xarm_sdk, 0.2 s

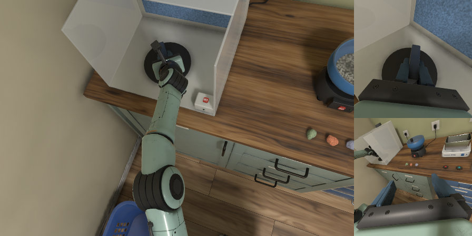R 213 -330 1082, 75 53 -40, 51 -85 -16, 94. L 631 525 914, 67 47 -58, 58 -82 0, 24. Camera 205 223 1657, 28 23 -93, 33 -93 -13
right.set_servo_cartesian([213.2, -330.5, 1082.3, -157.7, -64.6, 10.7])
right.set_gripper_position(850)
left.set_servo_cartesian([630.6, 524.6, 914.0, -179.8, -54.7, 35.1])
left.set_gripper_position(215)

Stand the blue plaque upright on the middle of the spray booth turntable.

left.set_servo_cartesian([630.4, 523.8, 908.5, -180.6, -54.7, 36.3])
left.set_gripper_position(3)
